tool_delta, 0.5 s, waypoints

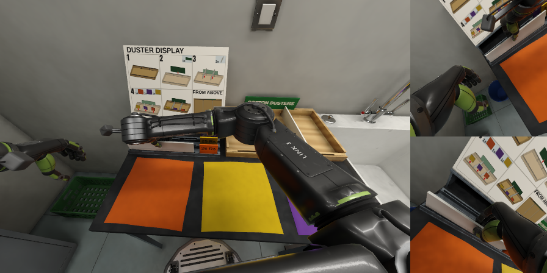R -183 442 373, 0 100 6, 5 -6 100, 2, tips 15 40 124, 21 57 125, 5 57 125, -12 65 122, -27 67 109. L -387 367 220, 0 100 0, -5 0 -100, 50, tips 15 -14 125, 21 -79 125, 4 -79 125, -12 -80 122, -27 -82 109. Base. Head -8 47. Camera 509, 0 73 68, 100 0 0

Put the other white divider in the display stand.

R455504432499499511498t500510496i500494498m500495498r500500500l500500500 L500500500500500500501t500500500i500500500m500501500r500500500l500500500 B500500500
